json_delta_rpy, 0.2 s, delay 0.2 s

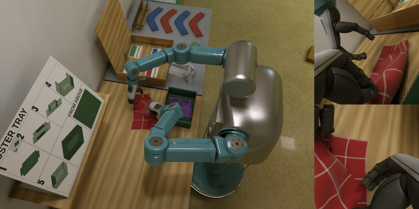R 580 -67 97, -25 -35 -90, 31 85 -42, 45, tips 15 17 124, 21 77 125, 4 77 126. L 464 15 94, 14 -5 -99, -93 34 -15, 0, tips 16 -42 123, 21 -48 125, 6 -43 123. Base. Camera 283 638 1256, 13 -50 -85, -97 -25 0

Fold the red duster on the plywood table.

{"left": {"grip": 0.01}}
